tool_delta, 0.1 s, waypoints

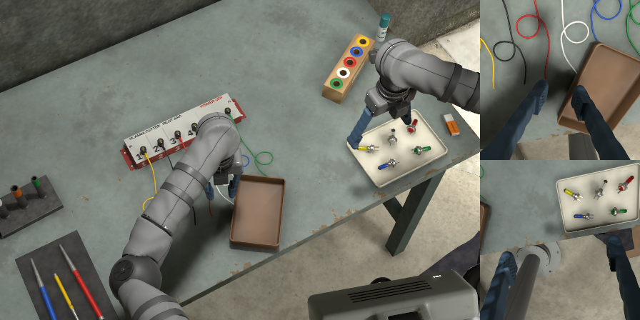R 307 1390 840, 0 100 0, 89 0 45, 124. L -52 1525 754, 0 100 -1, 99 0 10, 34. Camera 1624, 0 88 48, 100 0 0

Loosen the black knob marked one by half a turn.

R475519500500500500500 L515534563500501523500
